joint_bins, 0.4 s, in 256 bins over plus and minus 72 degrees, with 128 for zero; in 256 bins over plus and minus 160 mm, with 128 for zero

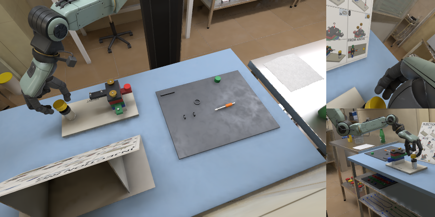R joints 16 21 79 -14 -66 24, 691 -204 120, 0 0 -100, 79 -61 0, 46, tips 19 23 149, 31 88 150, 8 88 149, -13 48 78. Torso joints 839. Base. Camera 936 246 600, -51 -14 -85, -20 98 -4

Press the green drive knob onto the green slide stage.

128 128 132 128 125 127 96 128 129 127 128 126 128 128 127 129 128 128 128 128 128 128 128
